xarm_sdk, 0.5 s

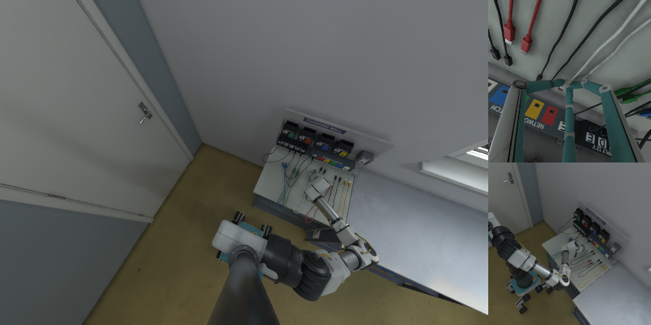R 639 -276 798, 57 -3 -82, 6 100 0, 4, tips 0 -17 197, 2 2 199, -4 2 200. Base. Camera 36 16 1943, 38 18 -91, 41 -91 -1
arm.set_servo_cartesian([639.3, -275.8, 797.9, -180.0, 34.8, 176.6])
arm.set_gripper_position(19)
arm.move_thumb(0.0, -17.0, 196.8)
arm.move_index(2.1, 2.5, 198.7)
arm.move_middle(-4.3, 2.1, 199.5)
base.move(0.0, 0.0, 0.0)

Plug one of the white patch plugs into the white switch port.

arm.set_servo_cartesian([643.4, -337.9, 827.4, -181.7, 35.3, 179.8])
arm.set_gripper_position(269)
arm.move_thumb(0.0, 12.6, 184.7)
arm.move_index(-38.4, -22.4, 170.8)
arm.move_middle(38.7, -22.6, 170.5)
base.move(0.0, -0.1, 0.0)
